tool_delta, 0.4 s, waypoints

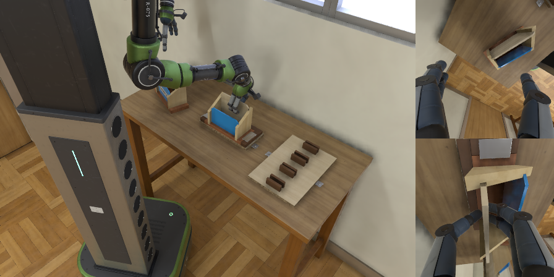R 108 859 1080, -15 99 4, -65 -7 -76, 5, tips 0 -13 144, 12 10 144, -12 8 146. L -180 713 1394, 0 100 0, -19 0 -98, 126, tips 0 75 145, 12 -74 147, -12 -74 147. Base. Camera 968, -1 69 73, 100 1 0

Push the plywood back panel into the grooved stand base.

R498501485500500500507t500496501i500504501m500508500 L500500500500500500500 B500500500
